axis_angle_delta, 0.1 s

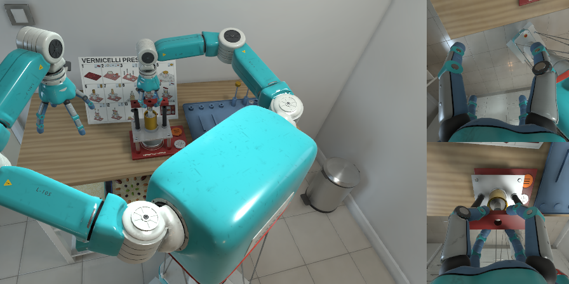R 516 -122 248, 0 0 -100, -97 -23 0, 43, tips 0 -28 122, 28 0 123, 0 28 122, -28 0 122. L 449 207 409, 0 0 -100, 0 -100 0, 126, tips 0 73 123, 73 0 123, 0 -73 123, -73 0 123. Base. Camera -186 401 973, 39 -56 -73, -73 -67 12

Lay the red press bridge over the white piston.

right position: -0.2 0.1 -0.9; rotation: -0.13 0.99 0.01 0.6; gripper: 2.8; thumb: 0.0 1.6 -0.6; index: -2.3 0.0 -1.0; middle: 0.0 -2.3 -1.1; ring: 2.2 0.0 -1.0
left position: 0.0 0.0 0.0; rotation: 0.02 -1.00 -0.03 0.1
base: 0.0 0.0 0.0
